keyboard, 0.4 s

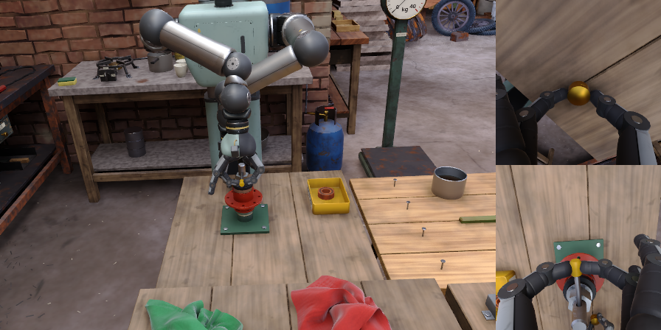R -49 603 1007, 0 98 -21, -100 0 -1, 7, tips 0 -16 129, 23 78 145, 0 9 130, -23 78 145. L -85 745 1281, 0 100 0, -63 0 -78, 27, tips 0 24 145, 23 -99 133, 0 -21 147, -23 -103 129. Base. Camera 1544, -2 47 88, 100 5 0

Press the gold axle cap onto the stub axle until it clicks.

R> d1 w28 x7 L> x18 thumb 0 -13 -6 index 0 8 7 middle 0 22 -11 ring 0 6 4
